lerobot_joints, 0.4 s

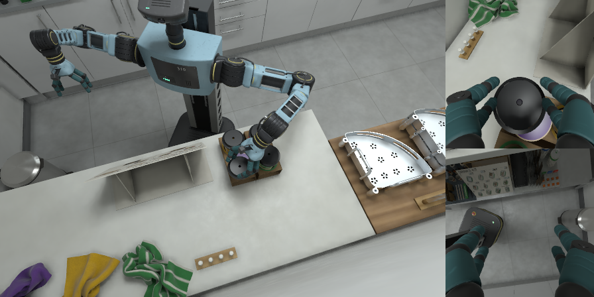R joints 135 113 -92 131 106 -115 90, 287 -403 184, 24 12 -96, 42 -91 -1, 103, tips 19 -60 131, 19 60 132, -19 60 131, -19 -60 131. L joints 122 104 -100 121 -72 74 -111, 424 353 167, 49 -41 -77, -65 -76 -1, 59, tips 19 38 131, 19 -38 131, -19 -43 131, -19 43 131. Torso joints 611. Base. Camera 764 413 1087, -39 -13 -91, -29 96 -2
{"right_j1.pos": 134.9, "right_j2.pos": 112.6, "right_j3.pos": -92.2, "right_j4.pos": 131.1, "right_j5.pos": 106.3, "right_j6.pos": -114.6, "right_j7.pos": 90.3, "right_grip.pos": 93, "right_thumb_x.pos": 18.7, "right_thumb_y.pos": -59.9, "right_thumb_z.pos": 131.3, "right_index_x.pos": 18.6, "right_index_y.pos": 59.7, "right_index_z.pos": 131.5, "right_middle_x.pos": -18.6, "right_middle_y.pos": 60.2, "right_middle_z.pos": 130.9, "right_ring_x.pos": -18.6, "right_ring_y.pos": -59.5, "right_ring_z.pos": 131.1, "left_j1.pos": 121.7, "left_j2.pos": 104.0, "left_j3.pos": -100.3, "left_j4.pos": 121.5, "left_j5.pos": -71.8, "left_j6.pos": 74.1, "left_j7.pos": -111.3, "left_grip.pos": 53, "left_thumb_x.pos": 18.7, "left_thumb_y.pos": 37.8, "left_thumb_z.pos": 131.1, "left_index_x.pos": 18.6, "left_index_y.pos": -37.7, "left_index_z.pos": 130.8, "left_middle_x.pos": -18.6, "left_middle_y.pos": -43.3, "left_middle_z.pos": 131.0, "left_ring_x.pos": -18.6, "left_ring_y.pos": 43.0, "left_ring_z.pos": 131.0, "t1.pos": 611.4, "forward.pos": 0.0, "left.pos": 0.0, "turn_left.pos": 0.0}

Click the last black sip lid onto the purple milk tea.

{"right_j1.pos": 134.9, "right_j2.pos": 112.7, "right_j3.pos": -92.3, "right_j4.pos": 131.2, "right_j5.pos": 106.1, "right_j6.pos": -114.4, "right_j7.pos": 90.3, "right_grip.pos": 93, "right_thumb_x.pos": 18.6, "right_thumb_y.pos": -60.1, "right_thumb_z.pos": 131.3, "right_index_x.pos": 18.6, "right_index_y.pos": 60.0, "right_index_z.pos": 131.4, "right_middle_x.pos": -18.6, "right_middle_y.pos": 60.0, "right_middle_z.pos": 130.9, "right_ring_x.pos": -18.6, "right_ring_y.pos": -59.3, "right_ring_z.pos": 131.2, "left_j1.pos": 123.8, "left_j2.pos": 117.3, "left_j3.pos": -96.5, "left_j4.pos": 129.4, "left_j5.pos": -71.7, "left_j6.pos": 80.7, "left_j7.pos": -110.9, "left_grip.pos": 53, "left_thumb_x.pos": 18.7, "left_thumb_y.pos": 38.0, "left_thumb_z.pos": 130.9, "left_index_x.pos": 18.6, "left_index_y.pos": -38.0, "left_index_z.pos": 130.8, "left_middle_x.pos": -18.6, "left_middle_y.pos": -13.2, "left_middle_z.pos": 126.0, "left_ring_x.pos": -18.6, "left_ring_y.pos": 12.0, "left_ring_z.pos": 126.0, "t1.pos": 612.1, "forward.pos": 0.0, "left.pos": 0.0, "turn_left.pos": 0.0}
